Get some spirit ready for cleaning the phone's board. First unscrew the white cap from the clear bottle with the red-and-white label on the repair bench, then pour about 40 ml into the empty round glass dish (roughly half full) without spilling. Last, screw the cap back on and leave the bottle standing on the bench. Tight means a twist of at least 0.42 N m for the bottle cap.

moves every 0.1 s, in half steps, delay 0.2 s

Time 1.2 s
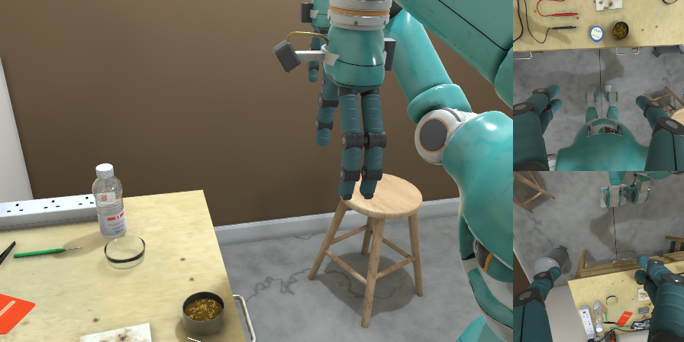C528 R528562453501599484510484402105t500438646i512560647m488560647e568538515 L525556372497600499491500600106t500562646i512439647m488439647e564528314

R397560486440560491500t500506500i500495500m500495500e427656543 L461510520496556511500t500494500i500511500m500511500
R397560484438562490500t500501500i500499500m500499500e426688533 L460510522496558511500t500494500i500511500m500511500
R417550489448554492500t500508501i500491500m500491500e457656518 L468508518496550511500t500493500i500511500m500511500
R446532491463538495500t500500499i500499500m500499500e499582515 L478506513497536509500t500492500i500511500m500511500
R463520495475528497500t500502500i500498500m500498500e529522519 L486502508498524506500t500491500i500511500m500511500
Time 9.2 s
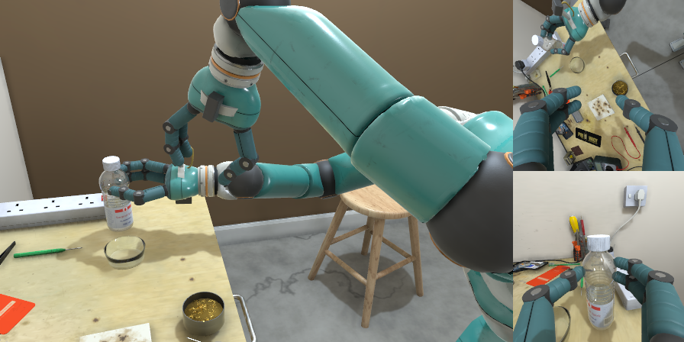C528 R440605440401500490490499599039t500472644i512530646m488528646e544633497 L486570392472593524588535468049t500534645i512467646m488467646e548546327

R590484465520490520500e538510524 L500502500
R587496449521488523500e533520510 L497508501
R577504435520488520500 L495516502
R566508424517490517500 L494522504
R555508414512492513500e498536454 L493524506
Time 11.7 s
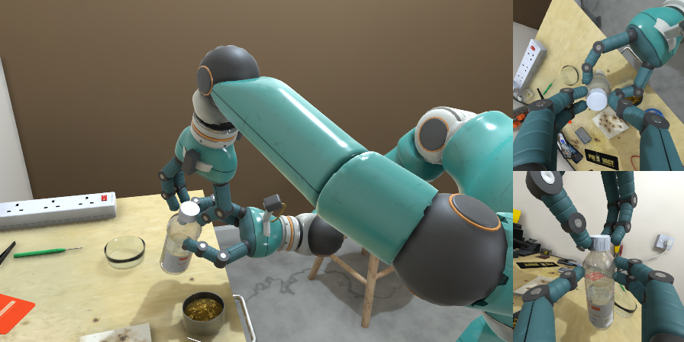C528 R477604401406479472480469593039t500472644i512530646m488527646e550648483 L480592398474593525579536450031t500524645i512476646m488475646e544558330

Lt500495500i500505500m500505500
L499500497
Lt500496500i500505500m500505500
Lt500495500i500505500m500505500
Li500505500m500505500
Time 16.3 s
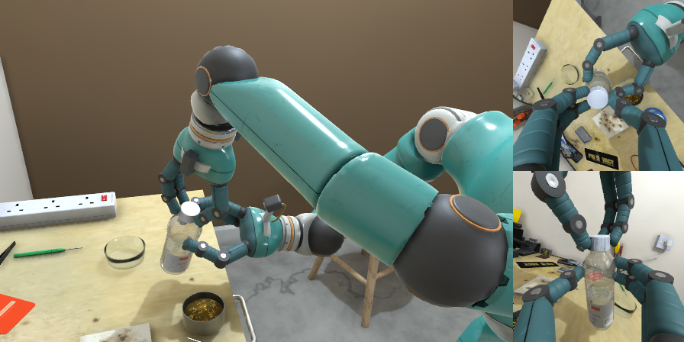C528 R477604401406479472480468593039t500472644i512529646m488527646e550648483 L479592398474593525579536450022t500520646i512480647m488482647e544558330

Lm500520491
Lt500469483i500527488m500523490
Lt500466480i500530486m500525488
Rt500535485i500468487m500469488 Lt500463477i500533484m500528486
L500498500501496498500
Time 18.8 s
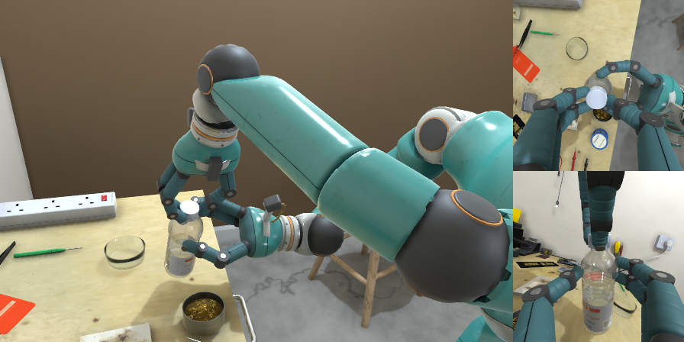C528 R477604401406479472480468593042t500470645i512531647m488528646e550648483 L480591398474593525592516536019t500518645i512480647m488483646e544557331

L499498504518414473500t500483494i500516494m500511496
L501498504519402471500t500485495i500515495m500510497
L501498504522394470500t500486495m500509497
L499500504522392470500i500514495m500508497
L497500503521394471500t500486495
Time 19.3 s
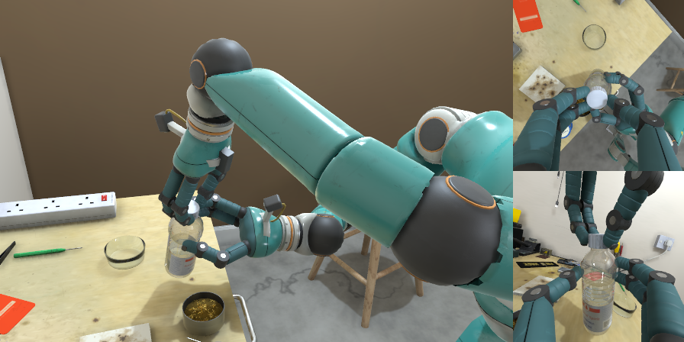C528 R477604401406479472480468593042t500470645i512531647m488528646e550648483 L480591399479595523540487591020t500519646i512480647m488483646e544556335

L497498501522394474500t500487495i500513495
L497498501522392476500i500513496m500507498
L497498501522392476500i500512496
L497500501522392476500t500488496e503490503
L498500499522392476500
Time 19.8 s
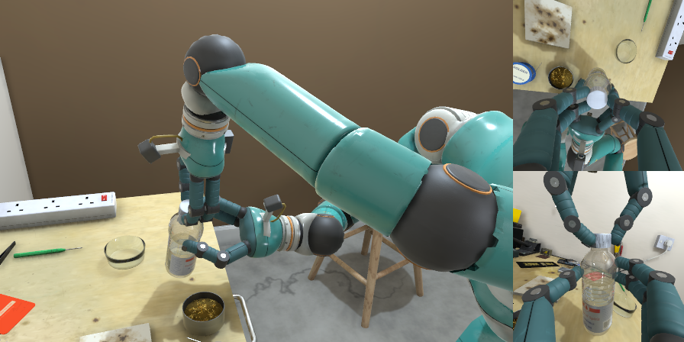C528 R477604401406479472480468593042t500470645i512531647m488528646e550648483 L479590399480596522444471577021t500519646i512480647m488482646e544554338

L498498499522392476500
L496498499522394476500
L496500499522394476500
L499500497522392476500
L499500497522392476500
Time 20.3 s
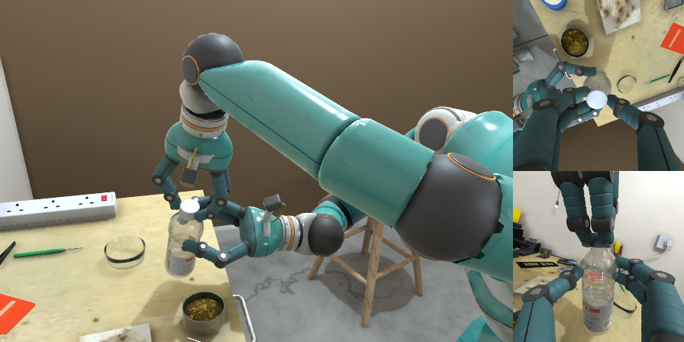C528 R477604401406479472480468593042t500470645i512531646m488528646e550648483 L478590399480596522402482489021t500519646i512480647m488482646e545552338

L499500497522392476500
L501500496522392476500
L501500496523392477500e505486493
L501500496523392477500
L501500498522396476500
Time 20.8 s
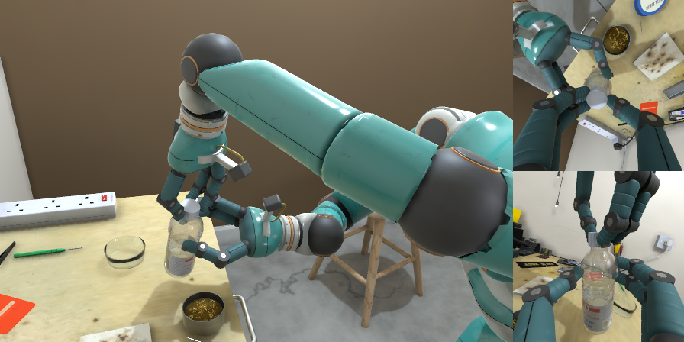C528 R477604401406479472480468593042t500470645i512531646m488528646e550648483 L478590398480596522447508415021t500519646i512480647m488482646e545551338

L503500499518410479500t500487495
L503500499514430484500t500486495i500514496m500509497
L501496498510460491500t500484494i500515495m500510496
L501490496t500486495i500514496m500509497
L504478495t500488496i500512496m500507498
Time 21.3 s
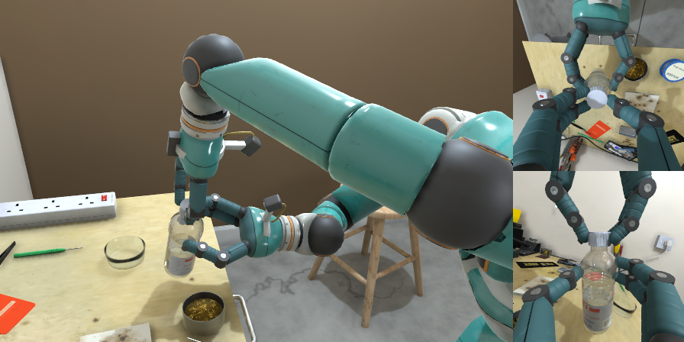C528 R477604401406479472480468593042t500470645i512531646m488528646e550648483 L479590398480595522525527407021t500519646i512480647m488483646e547548337

L507466492m500506498
L510456491
L510452489
L510456491
L507464492
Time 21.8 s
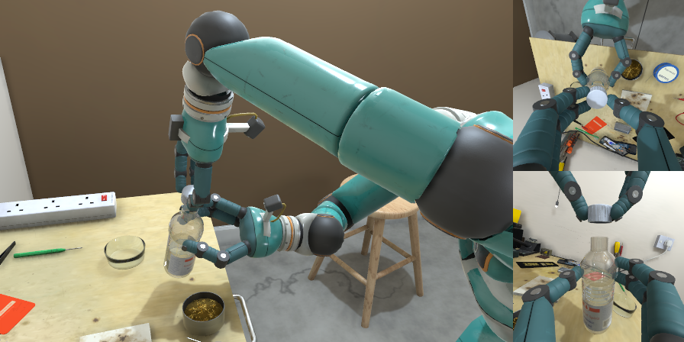C528 R477604401406479472480468593042t500470645i512531646m488528646e550648483 L480582396480595522527527408021t500519646i512480647m488483646e548545337

L504480495
hold
hold
hold
R493500512505500498500
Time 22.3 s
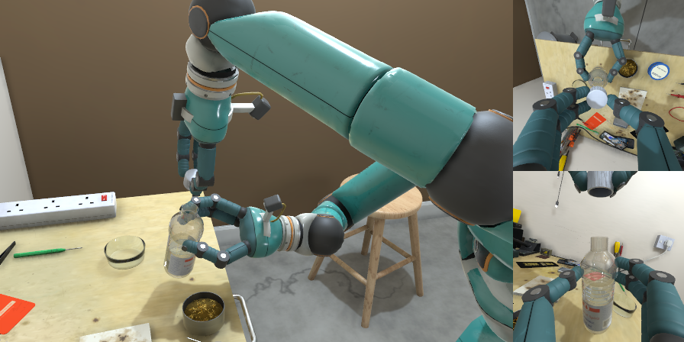C528 R477604401406479472480468593042t500470645i512531646m488528646e550648483 L482576394480595522527527408021t500519646i512480647m488483646e550542337

R489500526510500495500
R483500536516498491500e486460550
R477502540521498489500e480446561
R471502545526498486500e475430568
R468504548532498482500
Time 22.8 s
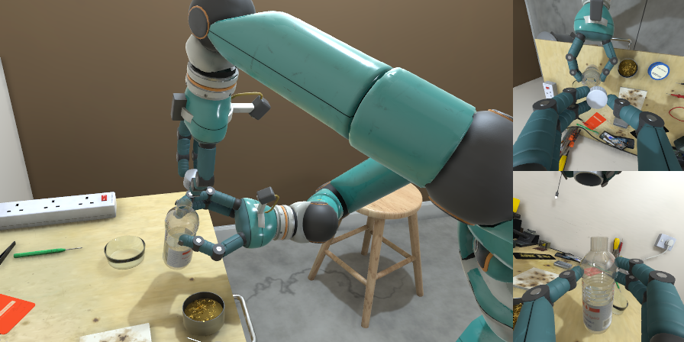C528 R474604406406486470477461589042t500470645i512531646m488527646e549644489 L482576394480595522527527408021t500519646i512480647m488483646e550542337

R466504547535496481500
R465506545537496481500
R461508543537498481500
R457508542534498483500e482408538
R453512542534496483500
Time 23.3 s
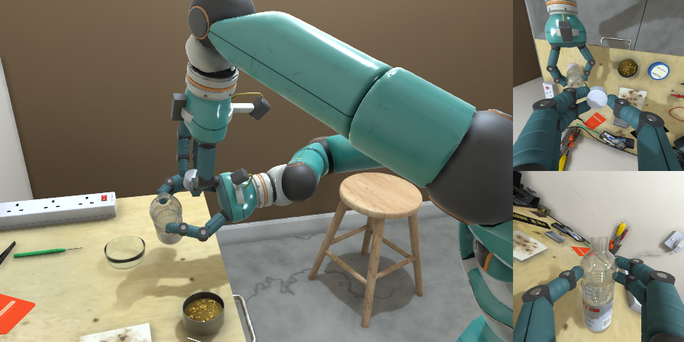C528 R464607420406513467466439572042t500470645i512531646m488527646e542618508 L482576394480595522527527408021t500519646i512480647m488483646e550542337

R450512543535496481500
R451512542530498483500
R452514538524498487500
R461514531516498491500
R471508521511500493500
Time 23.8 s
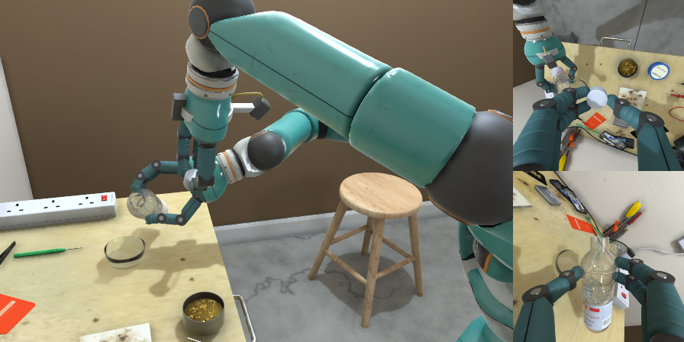C528 R453610430410534471456428553042t500470645i512531646m488527646e539601513 L482576394480595522527527408021t500519646i512480647m488483646e550542337

R485504512
R495502502503500499500
hold
hold
R501504503510498495500
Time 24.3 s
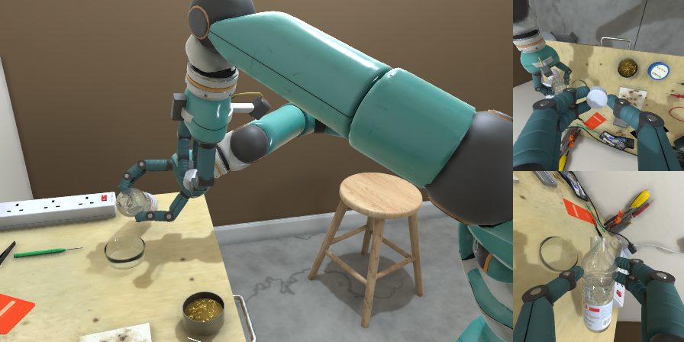C528 R447612434412539473452426548042t500470645i512531646m488527646e538597513 L482576394480595522527527408021t500519646i512480647m488483646e550542337

R501510504523498489500
R500516506532498488500
R501520504534498489500
R501522504535498492500
R501522503536498494500
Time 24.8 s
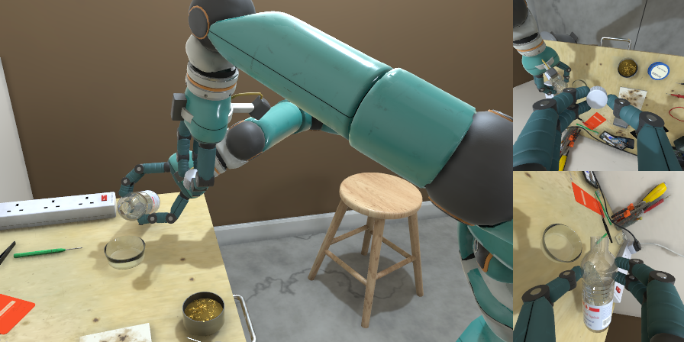C528 R448615435416551481446422531042t500470645i512531646m488527646e535595510 L482576394480595522527527408021t500519646i512480647m488483646e550542337

R501522503531500496500e480498478
R500518500526500499500t500540481i500467489m500470489
R500514500522500499500
R501512498518500498500
R501508498513500498500
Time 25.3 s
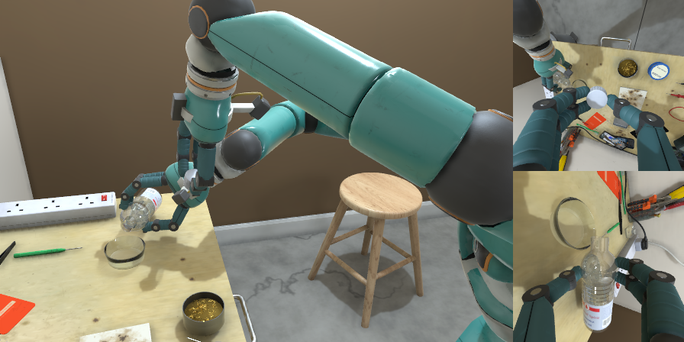C528 R448621436418557495443418509042t500470645i512531646m488528646e530595505 L482576394480595522527527408021t500519646i512480647m488483646e550542337

R500508500511500498500
R499502502509500499500
R500498500506500500500
R501498498504500499500
R501498498504500499500
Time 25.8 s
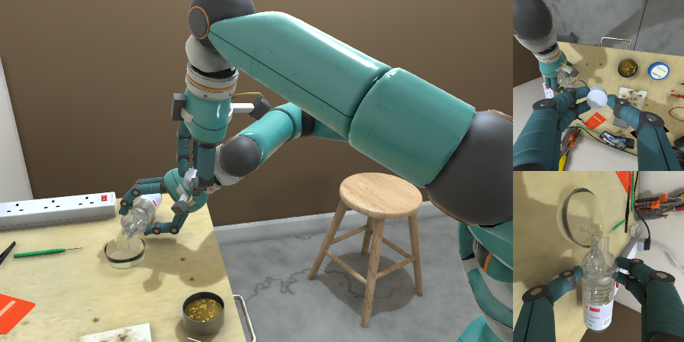C528 R448622436418558500442418502042t500470645i512532647m488528646e529595503 L482576394480595522527527408021t500519646i512480647m488483646e550542337

R500498500504500499500
hold
R500498500
R500498500502500501500
hold
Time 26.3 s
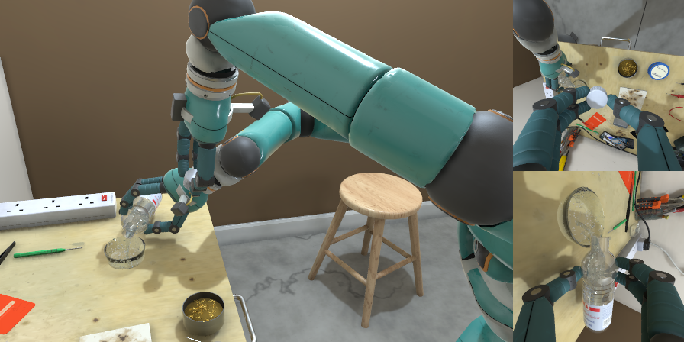C528 R448622436419558502442419499042t500470645i512532647m488528646e528595502 L482576394480595522527527408021t500519646i512480647m488483646e550542337

R500498500503500499500
hold
R500500500502500501500
hold
hold
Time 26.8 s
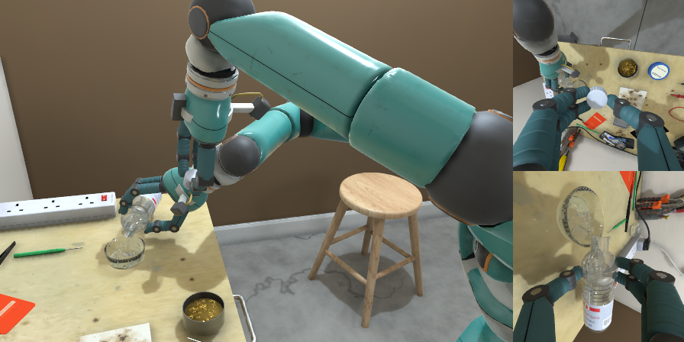C528 R448621436419558503442419498042t500470645i512532647m488528646e527595501 L482576394480595522527527408021t500519646i512480647m488483646e550542337

R500498500503500499500
hold
R501498498
hold
R500498500502500501500
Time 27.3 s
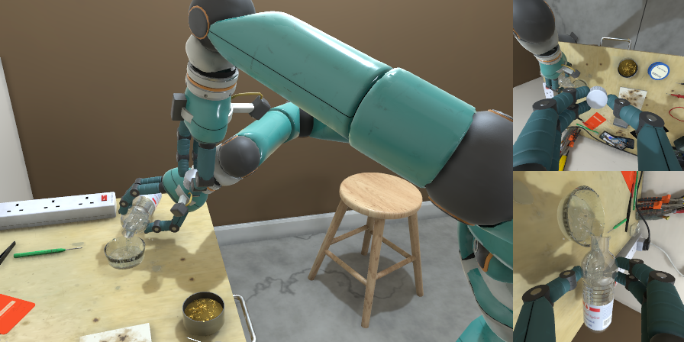C528 R448622436419558504442419497042t500470645i512532647m488528646e527595501 L482576394480595522527527408021t500519646i512480647m488483646e550542337

hold
hold
R500498500503500499500
hold
hold
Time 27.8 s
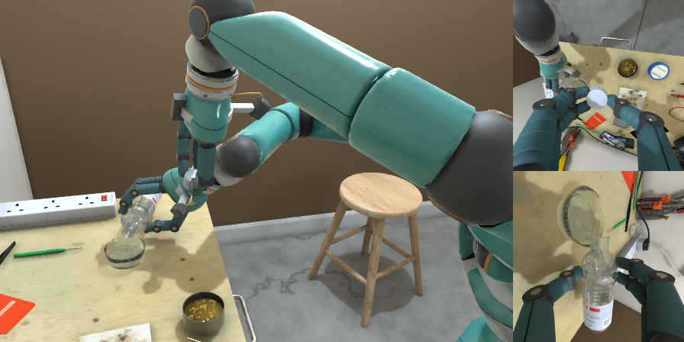C528 R448621436419558505441419495042t500470645i512532647m488528646e527595500 L482576394480595522527527408021t500519646i512480647m488483646e550542337

R500500500502500501500
hold
R501498498
R501498498502500501500
hold
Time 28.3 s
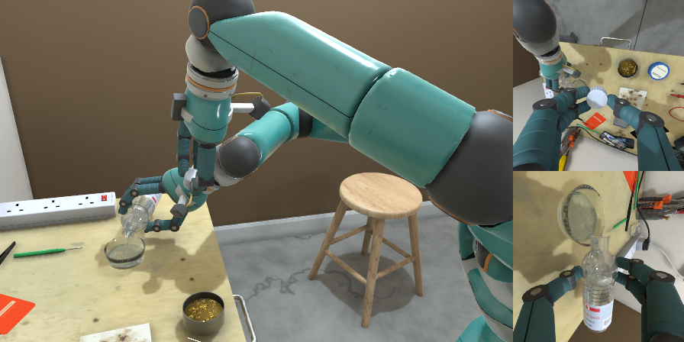C528 R448621436419558506442419494042t500470645i512532647m488528646e527595500 L482576394480595522527527408021t500519646i512480647m488483646e550542337

R502500501503500499500
hold
R500500500500500500500
R500504500491500501500
R499506502480500501500
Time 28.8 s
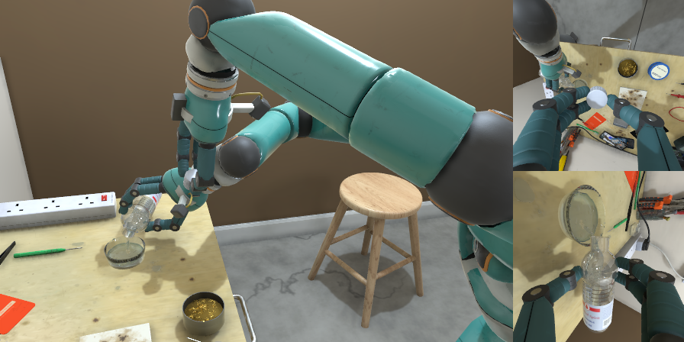C528 R448621436419558506441419493042t500470645i512532647m488528646e526595500 L482576394480595522527527408021t500519646i512480647m488483646e550542337

R501500503473500503500
R501492503471500502500
R500484500469500504500e520490527
R500478500467500503500
R500476500469500504500
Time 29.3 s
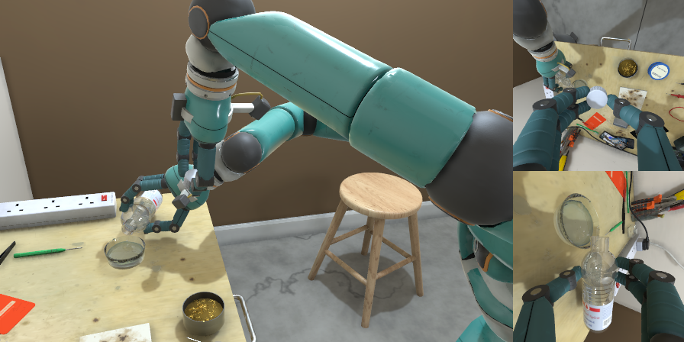C528 R448620436418557495443419510042t500470645i512532647m488528646e530596504 L482576394480595522527527408021t500519646i512480647m488483646e550542337

R500478500469500504500
R499480497468502505500
R499480496469502508500
R502482494471504511500
R502484494472506513500
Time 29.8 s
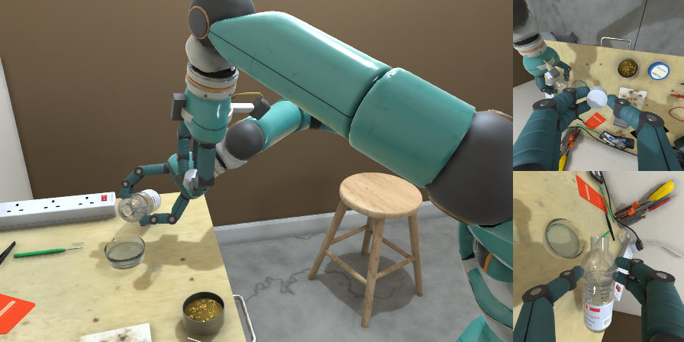C528 R448614435415548478447423536042t500471645i512532647m488528646e536594511 L482576394480595522527527408021t500519646i512480647m488483646e550542337

R501490496482504508500
hold
hold
hold
hold
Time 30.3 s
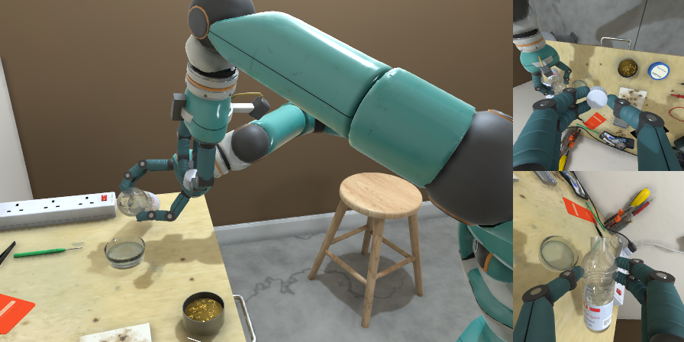C528 R448611434412540475453426548042t500471645i512532647m488528646e538597512 L482576394480595522527527408021t500519646i512480647m488483646e550542337

hold
hold
hold
hold
hold
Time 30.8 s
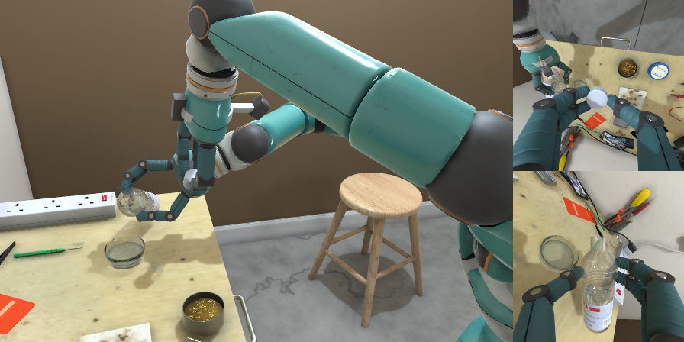C528 R448612434412540475453426548042t500471645i512532647m488528646e538597512 L482576394480595522527527408021t500519646i512480647m488483646e550542337

hold
hold
hold
hold
hold
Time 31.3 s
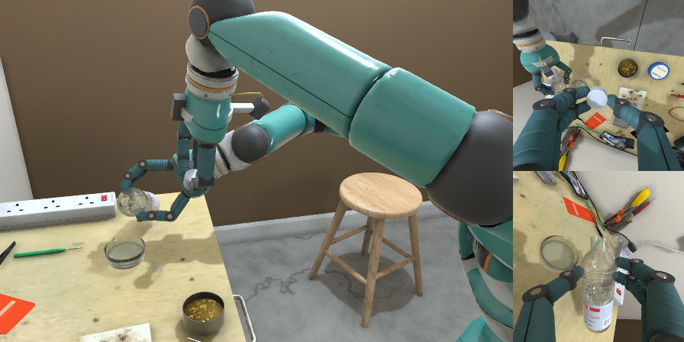C528 R448612434412540475453426548042t500471645i512532647m488528646e538597512 L482576394480595522527527408021t500519646i512480647m488483646e550542337

hold
hold
hold
hold
hold
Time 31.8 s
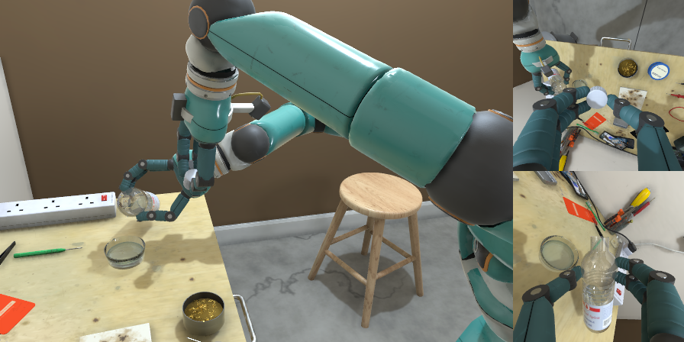C528 R448612434412540475453426548042t500471645i512532647m488528646e538597512 L482576394480595522527527408021t500519646i512480647m488483646e550542337

hold
hold
hold
hold
hold
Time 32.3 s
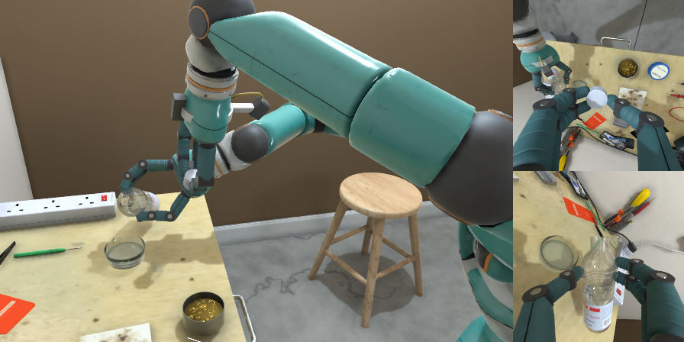C528 R448612434412540475453426548042t500471645i512532647m488528646e538597512 L482576394480595522527527408021t500519646i512480647m488483646e550542337

hold
hold
hold
hold
hold
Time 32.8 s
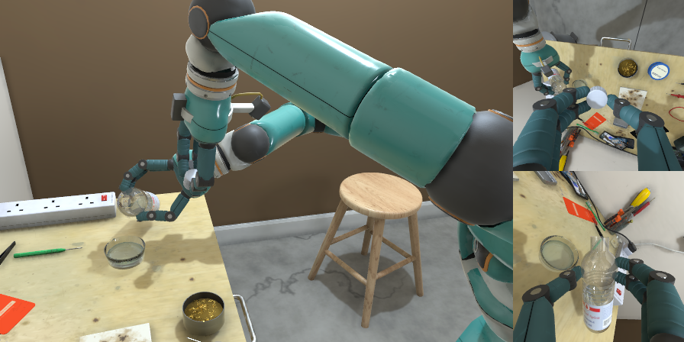C528 R448612434412540475453426548042t500471645i512532647m488528646e538597512 L482576394480595522527527408021t500519646i512480647m488483646e550542337

hold
hold
hold
hold
hold
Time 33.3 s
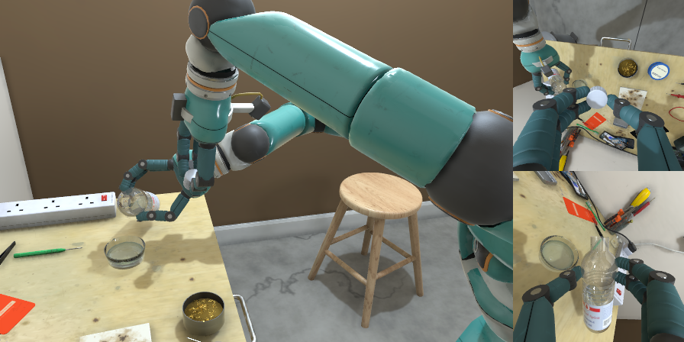C528 R448612434412540475453426548042t500471645i512532647m488528646e538597512 L482576394480595522527527408021t500519646i512480647m488483646e550542337

hold
hold
hold
hold
hold
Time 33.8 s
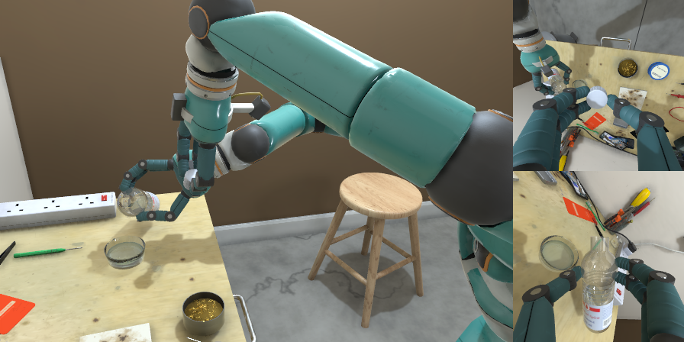C528 R448612434412540475453426548042t500471645i512532647m488528646e538597512 L482576394480595522527527408021t500519646i512480647m488483646e550542337

hold
hold
hold
hold
hold
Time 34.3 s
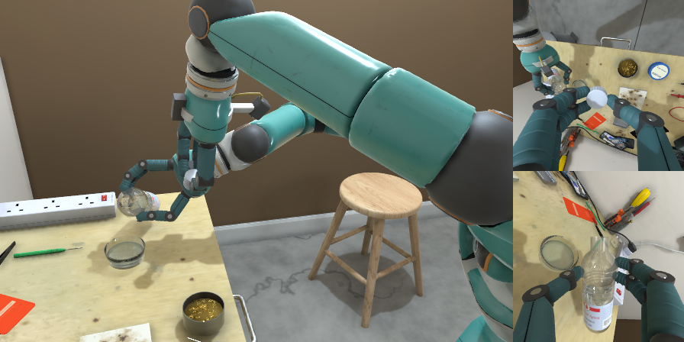C528 R448612434412540475453426548042t500471645i512532647m488528646e538597512 L482576394480595522527527408021t500519646i512480647m488483646e550542337

hold
hold
hold
hold
hold
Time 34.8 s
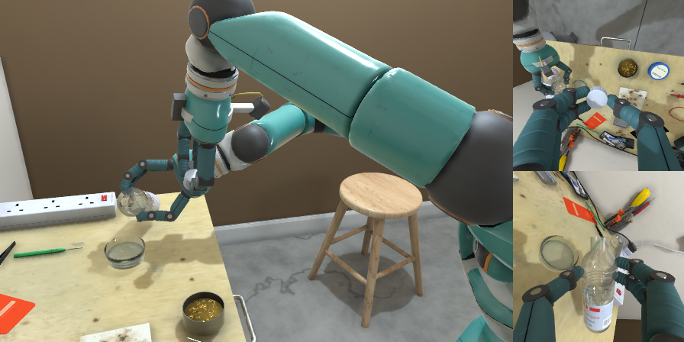C528 R448612434412540475453426548042t500471645i512532647m488528646e538597512 L482576394480595522527527408021t500519646i512480647m488483646e550542337

hold
hold
hold
hold
hold
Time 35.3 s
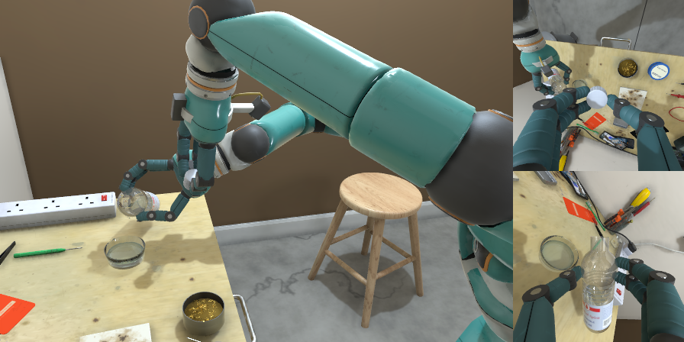C528 R448612434412540475453426548042t500471645i512532647m488528646e538597512 L482576394480595522527527408021t500519646i512480647m488483646e550542337

hold
R512496490494500504500
R530492477486500508500e506512502
R547490464479502511500
R554484458473502516500
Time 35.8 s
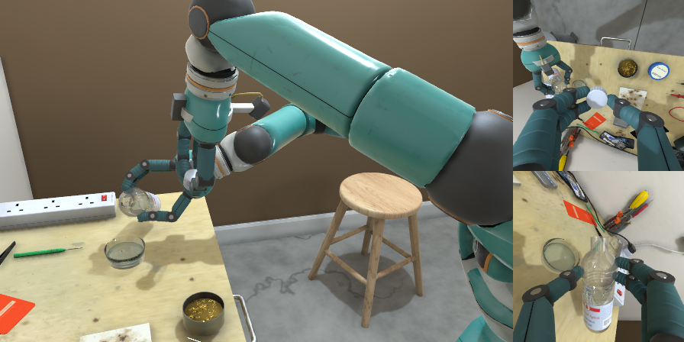C528 R450611432411538473454427550042t500471645i512532647m488528646e538598512 L482576394480595522527527408021t500519646i512480647m488483646e550542337

R553486455469502516500
R547488458469502516500
R542490460469504516500e510574474
R537490462469504516500e510576467
R533494461469504516500e513580460
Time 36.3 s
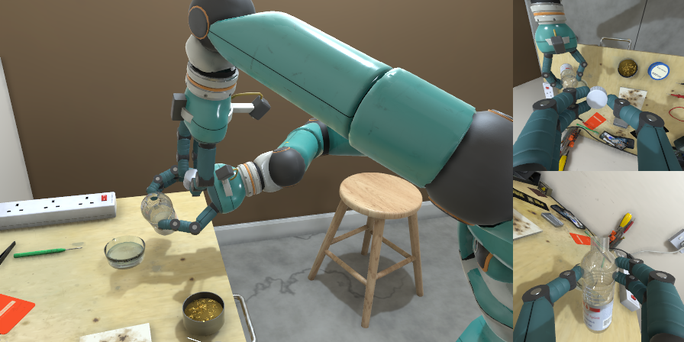C528 R464607420407515468466438571042t500471645i512532647m488528646e541615509 L482576394480595522527527408021t500519646i512480647m488483646e550542337

R532494459468502518500e516584450
R533494457470504519500e521584444 L500502500
R534496455470504517500e521580437 L499506502
R529496455473502516500 L497512503
R523498460478502513500 L497518503
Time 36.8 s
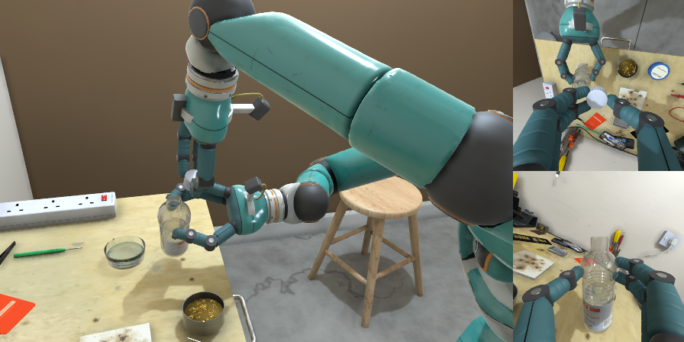C528 R472605410405494469475455586042t500471645i512532647m488528646e544632498 L482576395480595522527527408021t500519646i512480647m488483646e549542337

R517498464484502509500 L498518506
R515498471489500507500 L499518504
R508498484494500504500 L499516504
L497512503
hold
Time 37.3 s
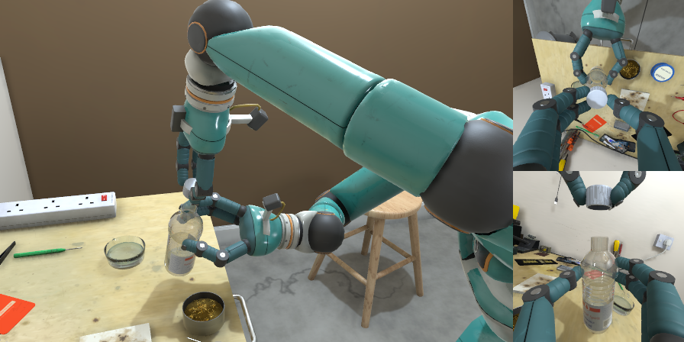C528 R477604401406480473480467592042t500471645i512532647m488528646e549646484 L481581396480595522527527408021t500519646i512480647m488483646e549543336

L499502502
R500500500 L500500500
hold
hold
hold
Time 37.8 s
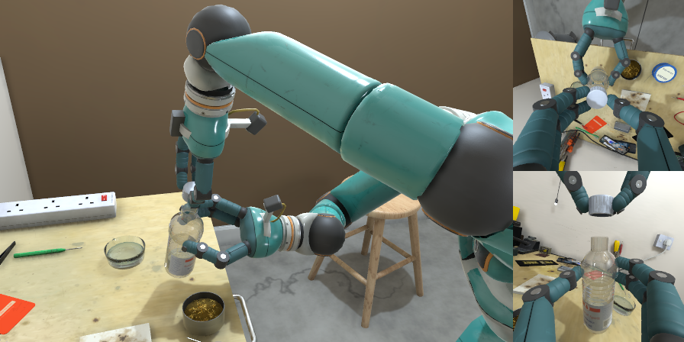C528 R477604401406480473480468593042t500471645i512532647m488528646e549647483 L481582396480595522527527408021t500519646i512480647m488483646e548544337

hold
hold
hold
hold
hold
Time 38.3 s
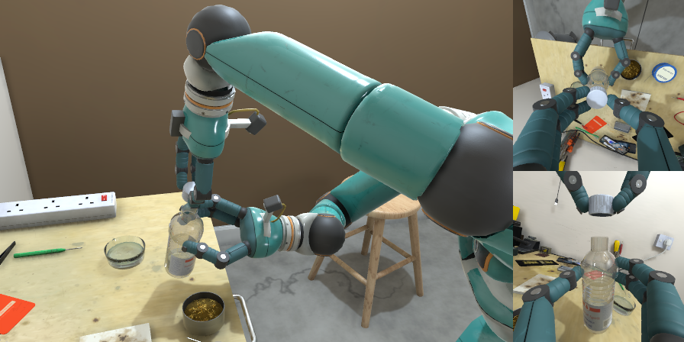C528 R477604401406480473480468593042t500471645i512532647m488528646e549647483 L481582396480595522527527408021t500519646i512480647m488483646e548544336

hold
hold
hold
hold
hold
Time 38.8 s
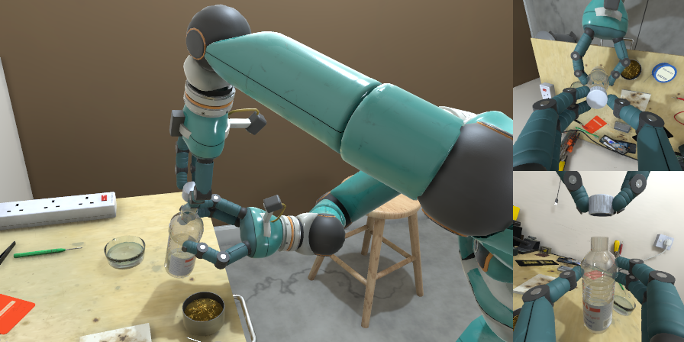C528 R477604401406480473480468593042t500471645i512532647m488528646e549647483 L481582396480595522527527408021t500519646i512480647m488483646e548544336

hold
hold
hold
hold
L500502500
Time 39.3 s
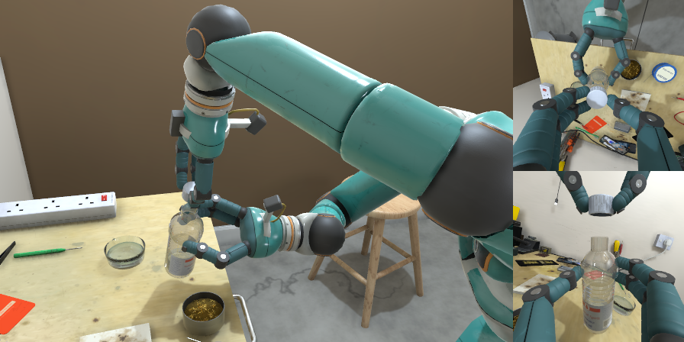C528 R477604401406480473480468593042t500471645i512532647m488528646e549647483 L481582396480595522527527408021t500519646i512480647m488483646e548544336

L501506503498500499500
L499510502
L499512502
L497512501
L497510501
